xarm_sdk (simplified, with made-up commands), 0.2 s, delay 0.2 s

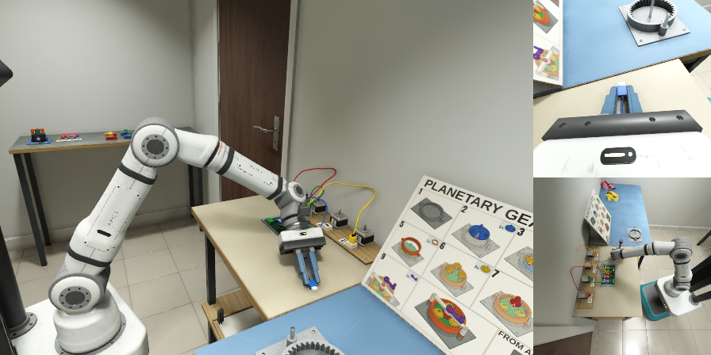R 440 -413 15, -38 -67 -63, -87 50 0, 17. Camera -80 -744 495, 68 64 -35, 70 -72 4
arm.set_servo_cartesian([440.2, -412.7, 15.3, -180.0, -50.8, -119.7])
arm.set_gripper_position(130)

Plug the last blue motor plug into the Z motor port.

arm.set_servo_cartesian([441.6, -411.9, 35.0, -178.4, -49.5, -121.9])
arm.set_gripper_position(0)
